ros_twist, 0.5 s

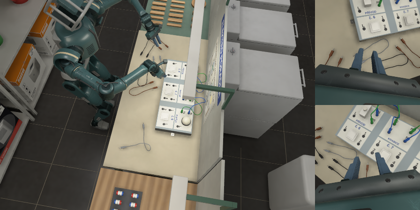R 605 -62 207, 38 40 -83, 71 -70 -1, 40. L 532 198 201, 48 -22 -85, -42 -91 0, 23. Base. Camera 687 -1029 1572, -5 47 -88, 99 16 3

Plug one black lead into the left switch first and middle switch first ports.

right_twist: {linear: {x: -0.114, y: 0.093, z: -0.026}, angular: {x: 0.15, y: -0.15, z: 0.05}}
right_gripper: {position: 0.060}
left_twist: {linear: {x: -0.082, y: 0.022, z: -0.046}, angular: {x: 0.05, y: 0.58, z: 1.07}}
left_gripper: {position: 0.023}
cmd_vel: {linear: {x: 0.000, y: 0.000}, angular: {z: 0.000}}
